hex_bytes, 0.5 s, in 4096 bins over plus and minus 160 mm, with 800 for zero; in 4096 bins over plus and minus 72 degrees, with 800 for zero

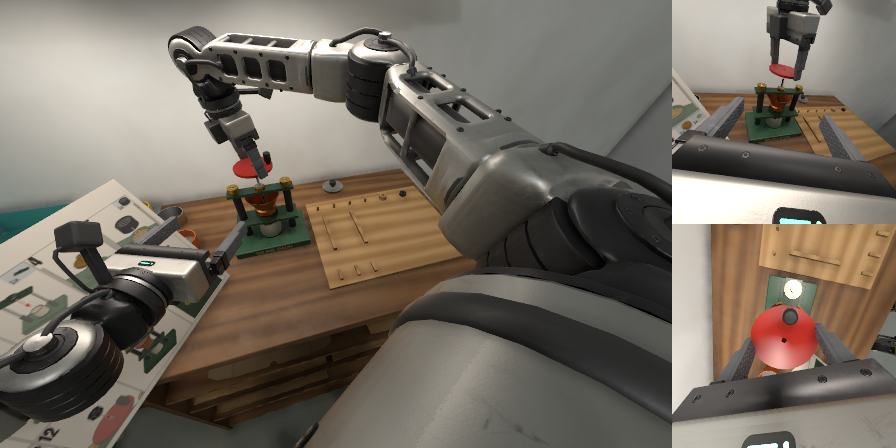R -190 265 470, 13 98 11, 64 0 -77, 81. L -208 260 260, 10 17 98, 99 0 -10, 106. Base. Head -44 44. Camera 501, 0 69 72, 100 0 0

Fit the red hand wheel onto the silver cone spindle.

80C7FE8708008008005AC80080080080080080009D800800800800800
